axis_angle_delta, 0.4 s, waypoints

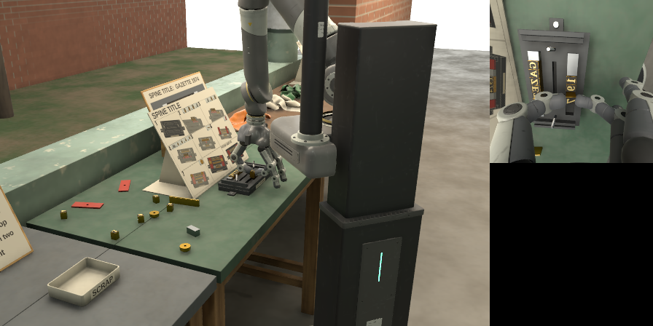R 383 133 842, 3 3 -100, -69 -72 -4, 12, tips 0 -19 157, 30 95 176, 0 16 160, -30 94 176. Base. Camera -1080 676 1462, 88 -31 -35, -33 -94 0

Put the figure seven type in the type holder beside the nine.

position: -0.1 0.0 -0.8; rotation: -0.66 0.75 0.00 2.8; gripper: 0.0; thumb: 0.0 0.5 -0.3; index: 0.0 0.0 0.0; middle: 0.0 -0.9 -0.5; ring: 0.0 0.0 0.0
base: 0.0 0.0 0.0
